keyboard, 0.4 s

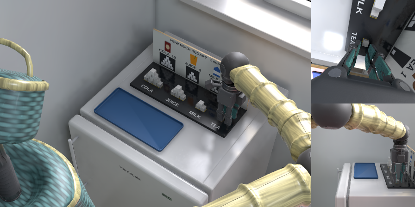R 233 1335 1091, 0 100 0, 60 0 80, 24. Base. Camera 2236, 0 76 65, 100 0 0

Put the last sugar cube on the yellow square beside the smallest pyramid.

> a46 r58 s22 z10
